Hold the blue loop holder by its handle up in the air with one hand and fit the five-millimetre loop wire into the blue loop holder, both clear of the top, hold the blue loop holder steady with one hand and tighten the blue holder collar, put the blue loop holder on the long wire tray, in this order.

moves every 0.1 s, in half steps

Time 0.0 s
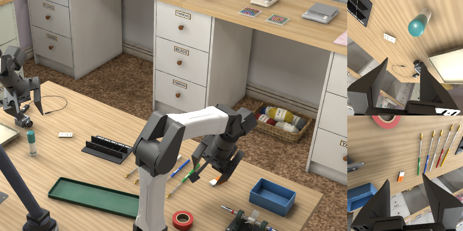C534 R535764567489591540413471541075 L393765640526590534404529498075

L500500500500500500496
R496496505498500499500 L509496499498502499500
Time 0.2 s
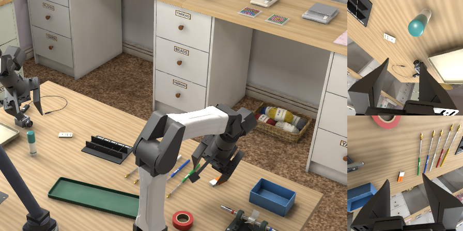C534 R535764567489591540413471541075 L393765640526590533404529498071

R491492514496502499489 L520490496496506501488
R483486530491504497500 L546480495492514504500
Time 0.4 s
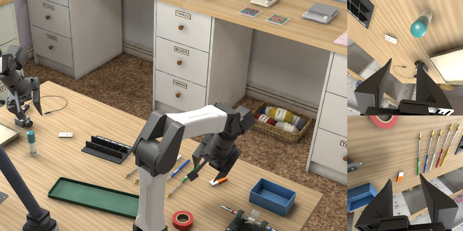C534 R534764569489591539414472542064 L395764639527591531404528500059

R472482550487506494488 L579474493487522506485
R459488568482508492500 L606476488482530509500
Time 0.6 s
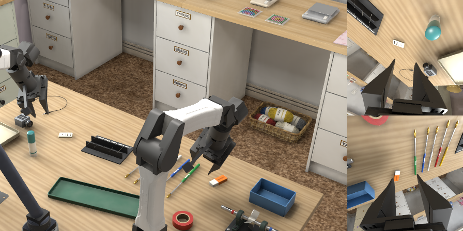C534 R531762575493593536414476545052 L404761639528593525404527508044

R446500581479512488487 L620490483479534512484
R441522590480514485500 L630512480478538516500
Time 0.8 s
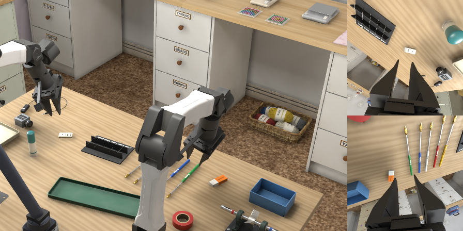C534 R525762583498595530415483550039 L416760637528595515405525519028

R437544590483514481489 L634536481477540517489
R443560586488512481500 L625556482479536518500
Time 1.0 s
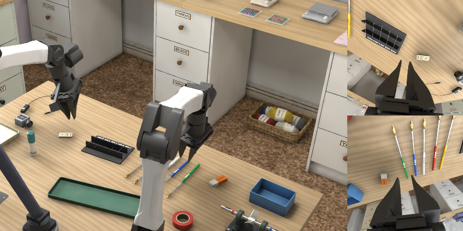C534 R519767591504597524416490554028 L430764636524597505407522530017

R453568579492510480500 L610568481481532517496
R465560564497508484500 L586566483485528514500
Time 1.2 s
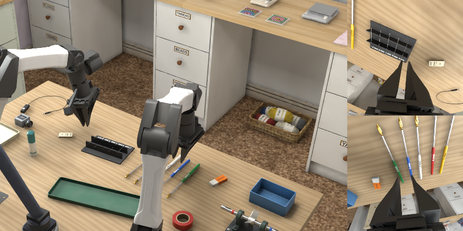C534 R515774597511597521418497557028 L440770635520598498409519538013

R475548546500506489500 L560554487490520511500
R487530531501504492500 L534534488494512506500
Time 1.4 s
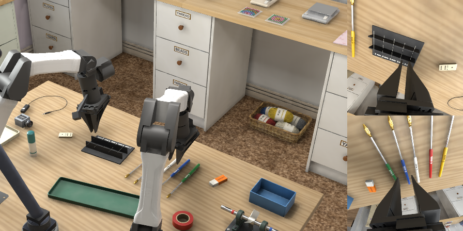C534 R512777600513597520419499558028 L445774634517598494411517542013

hold
hold
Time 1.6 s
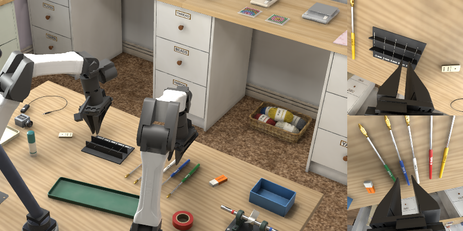C534 R512778601514597520419500558028 L445775634516598494411517543013

R500504511
R500504511503500499496
R506514508501498498500 L503510497495504502500
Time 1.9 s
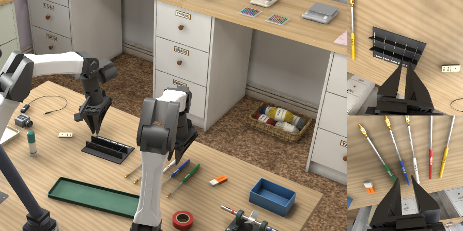C534 R512778601514597520419500558026 L445775634516598494411517543013

R511528504497496501500 L508518494492508504500
R515540501497494501500 L513526494492510504500
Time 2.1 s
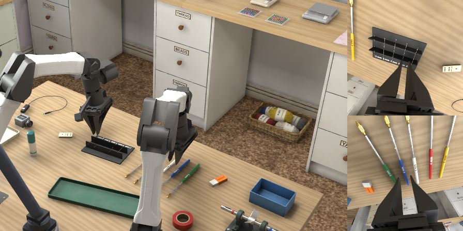C534 R513779602514597521418500557024 L446776634515599492412517544013

R515548501497494501500 L517530495493510502500
R510550501497494501500 L511536493493508502500
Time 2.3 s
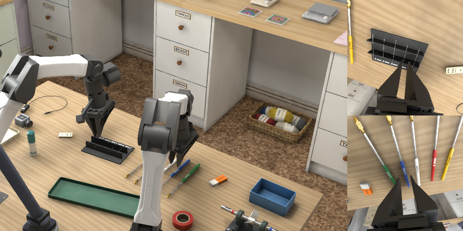C534 R514783602514597521417500556024 L447779634514599490413517546013

R506552502498496499500 L501542490492506504500
R503548499 L499540491
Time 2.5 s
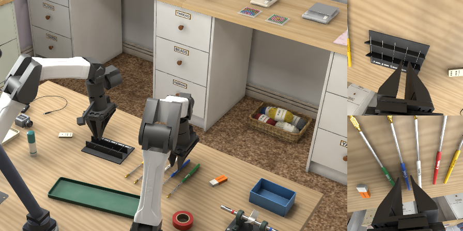C534 R515786603514597521416500555024 L447782633513598489413517547013

R501542498 L500536494497500503500
R501534498 L502530494
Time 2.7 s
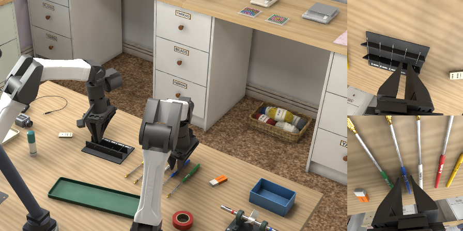C534 R514789603514597521416500554024 L447784633513599489413517547013

R501528498 L502526494
R501520498 L503518497500500500500
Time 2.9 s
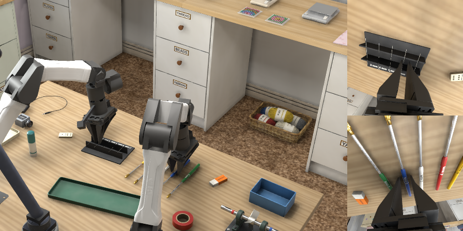C534 R514791603514597521416500554024 L447785633513599488413517547013

R503510499500500500500 L504510499
R500508500 L504506499
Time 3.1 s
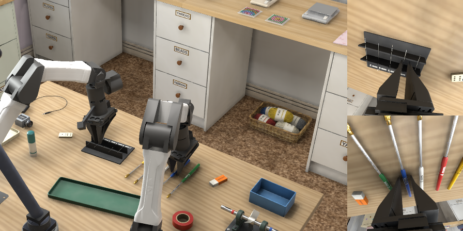C534 R515791603514597521416500555024 L447785633513599489413517547013

R502508501
hold
R500508500500500500500
hold
R502508501
L507502498499500497500
L511498498498500493500
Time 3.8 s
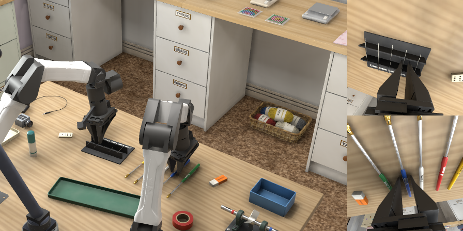C534 R515791603514597521416500555024 L448785633514598488413517547013

L511496498
L507496498
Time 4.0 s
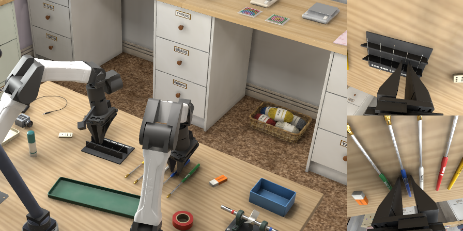C534 R515791603514597521416500555024 L448785633515598488414519547013

L503498499
L503498499500500500500
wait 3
L506496500499500497500
L508496501499500496500
L506498500
L504498499500500500500
L503498499
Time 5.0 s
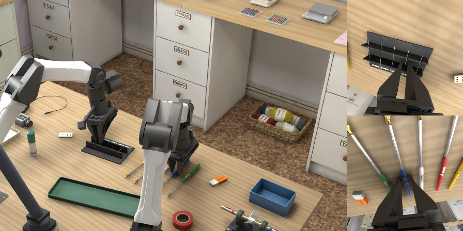C534 R515791603514597521416500555024 L448785633515598488414519547013

hold
L502500501
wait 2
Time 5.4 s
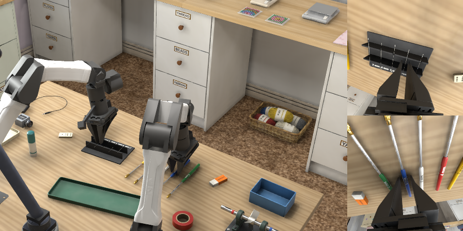C534 R515791603514597521416500555024 L448785633515598488414519547013

R500508500500500500476 L502500501500500500495
hold
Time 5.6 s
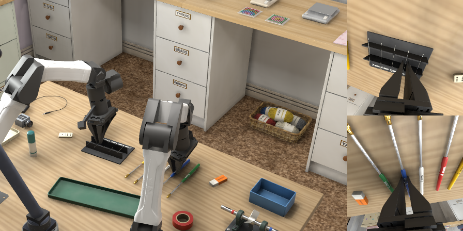C534 R514791603514597521416500554008 L448785633515598488414519547006

hold
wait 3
L502500501500500500497
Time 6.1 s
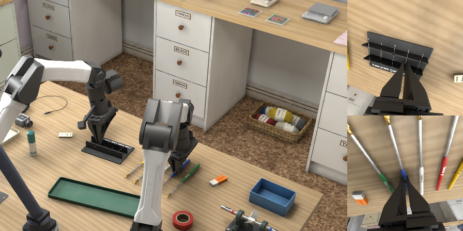C534 R515791603514597521416500555008 L448785633515598488414519547006

hold
hold
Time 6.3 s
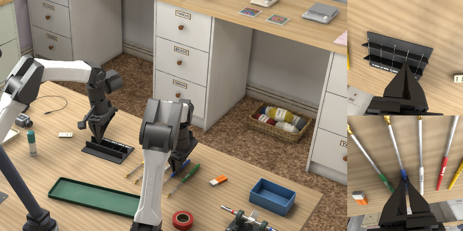C534 R515791603514597521416500555008 L448785633515598488414519547000

hold
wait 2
R501488504502500501500 L504488501503500497500
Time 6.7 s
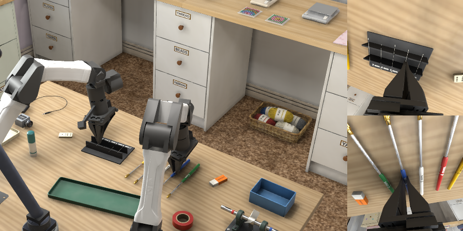C534 R515791603514597521416500555008 L448785633515598488414519547000

R500468506504500499500 L505478504504500495500
R499454508 L505472504505500493500
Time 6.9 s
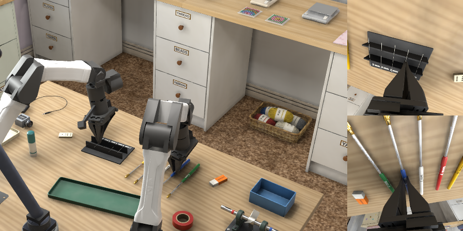C534 R514790603514597521416500554008 L448784633515598488414519547000

R504444508 L506468502507500492500
R503434510 L505462504507500492500
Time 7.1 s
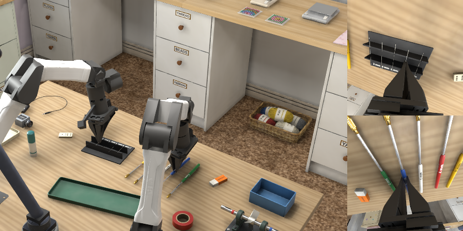C534 R515787602514597520416501555008 L449783633516598489414520547000

R501432509 L505466504
R502442507507500498500 L503474503504500495500
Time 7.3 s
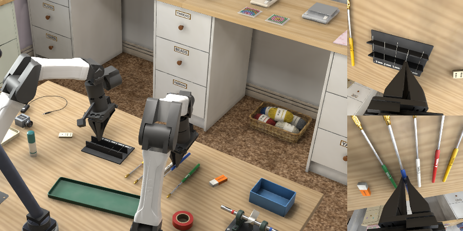C534 R515783603514597521416500555008 L449782633518598490414520547000

R499454504 L503476503
R502466501 L504476499504500495500
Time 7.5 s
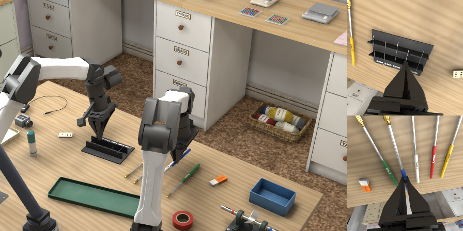C534 R515779603514596522416500554008 L449781633518598490414521547000

hold
hold
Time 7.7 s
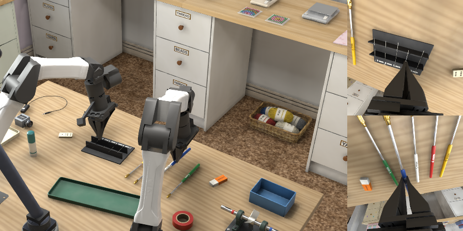C534 R515779603514597522416500555008 L449780633519598491414521547000

hold
R498478506504504499500 L502476501503500497500
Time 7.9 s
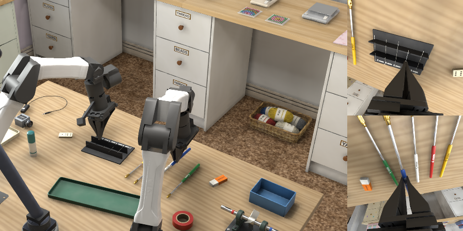C534 R515779603514597522416500554008 L449780633518598491414521547000

R495474507506508502500 L502468501505498498500
R490470509506516506500 L500452500511494498500
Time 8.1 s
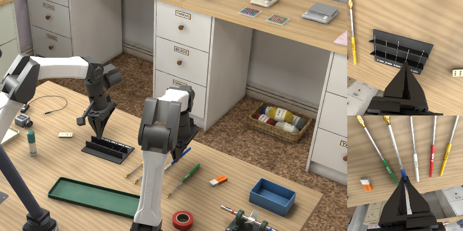C534 R514778603514597522417500556008 L449780633518598491414520547000

R482468510506524508500 L500440500518486496500
R475466510506532513500 L496432499529476495500
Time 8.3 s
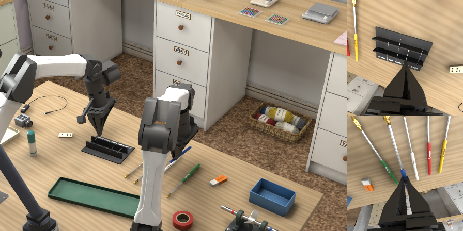C534 R513776604513597522422497562008 L449775634519598497413519545000

R468466512505540515500 L493436495538466494500
R461468514505544517500 L493446495544458490500
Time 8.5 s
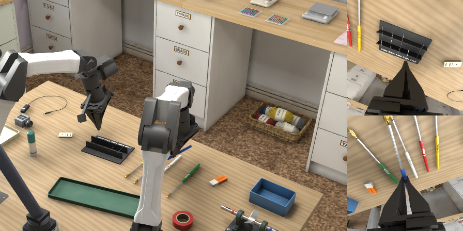C534 R511774605512597521431493572008 L448769633520597510409515537000

R457466515504548518500 L493454495546452484500
R457468515504550520500 L492458497546450478500
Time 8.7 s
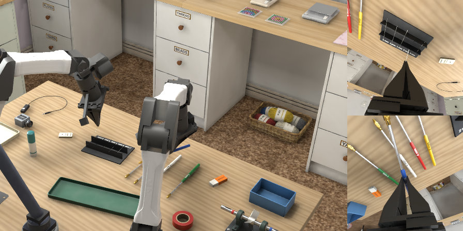C534 R507772606510597520444489582008 L448765633522594528404515525000

R459470513504550520500 L494458498543450473500
R457472515502550518500 L494460498542450466500
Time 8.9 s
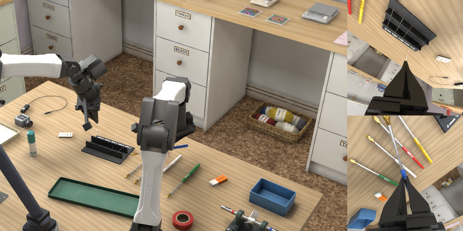C534 R504770607508598519460485591008 L447762633523587544403520511000

R457474515500550517500 L495464496537452460500
R455474514500550517500 L493466495534454457500
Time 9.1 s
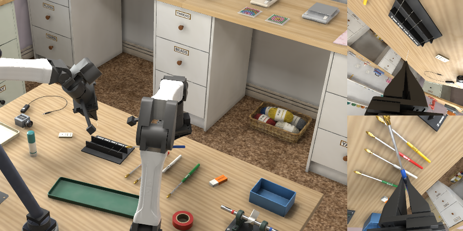C534 R500768608506598517477484596008 L447759632525577559405532499000

R457478515500550519500 L493468495534456452500
R457482513500550517500 L493470495532458450500
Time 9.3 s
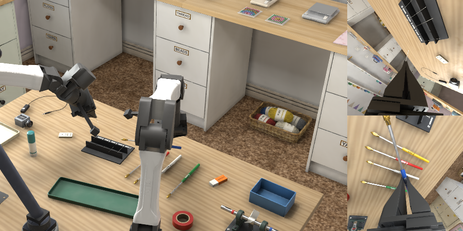C534 R497767609504599516495484599008 L447756632526566570412546490000

R459480513500550517500 L491474495529458447500
R460482511499544515500 L493474495526460443500
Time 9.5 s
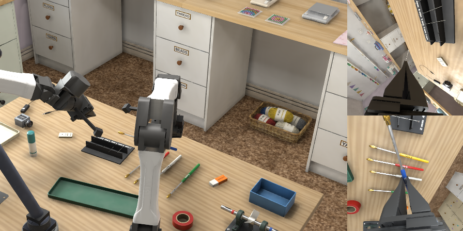C534 R494767611502599515513485598008 L446754631526554580423562483000

R465482509498536512500 L494478494524464443500
R470484507499528510500 L501482492520470450500
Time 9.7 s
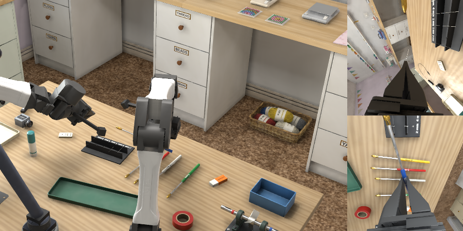C534 R491767612500599514526487596008 L446753631525543587438576480000

R477484505501520509500 L510490491514476458500
R484486503502512507500 L518496490511484470500
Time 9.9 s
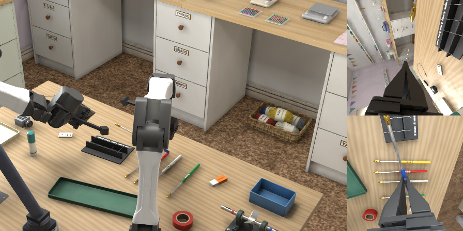C534 R489766612499599513534488593008 L447751630524535591452585480000

L523508489507490481500
R490488499501502503500 L520516490
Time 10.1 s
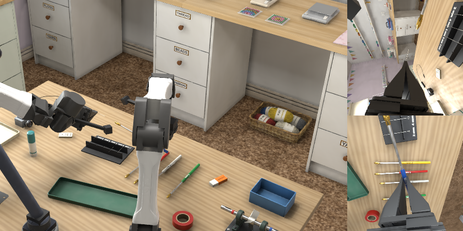C534 R489766613498599513536488593008 L449751629523531592459589480000

L515516493
L511508498
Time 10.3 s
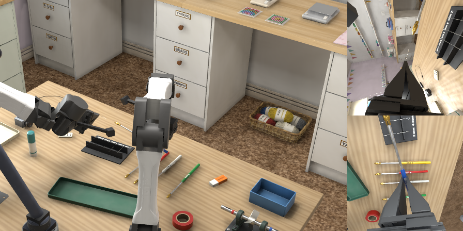C534 R489766613498599513536488592008 L450753628523531592459589480000

hold
hold
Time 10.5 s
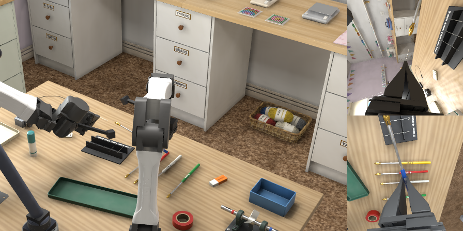C534 R489766613498599513536488592008 L450754628523532592458589480000

L506492500
L508492501503498497500
L511498500504500499500
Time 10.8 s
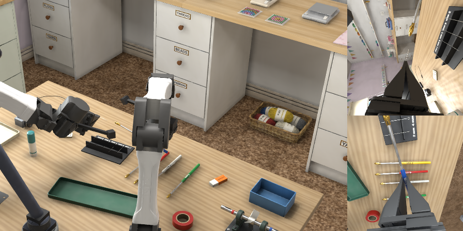C534 R489766613498599513536488592008 L451754628522531592458589480000

L515502499507502505500
L519504500509504505500
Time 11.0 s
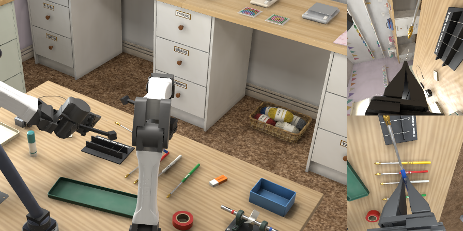C534 R489766613498599513536488592008 L452754628523530593456588483000

L520504503509504505500
L518502502509502503500
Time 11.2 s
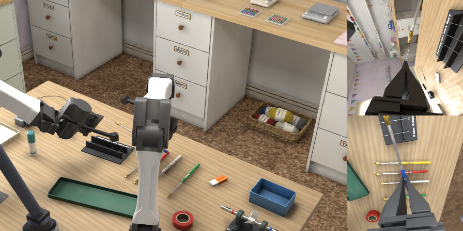C534 R489766613498599513536488592008 L454754628524528593455588485000

L514504503509500505500
L509504503506500502500
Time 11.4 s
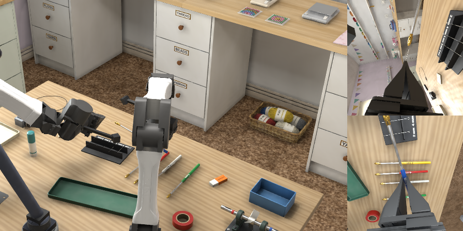C534 R489766613498599513536488592008 L455755628524526594454588487000

L505500504
L502496501501500498500
